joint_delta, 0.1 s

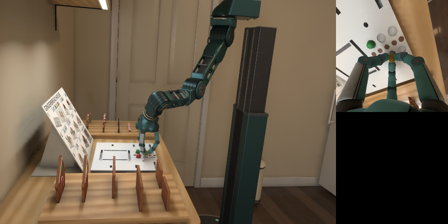R joints -48 37 54 -39 -101 -79, 451 309 52, 0 0 -100, -53 85 0, 13, tips 0 -16 152, 13 8 153, -12 7 152. Torso joints 788. Base. Camera 535 1540 513, -13 -97 -22, -99 12 7

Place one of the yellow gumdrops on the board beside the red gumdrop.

R499502479502515514487t500503499i495497498m504497498
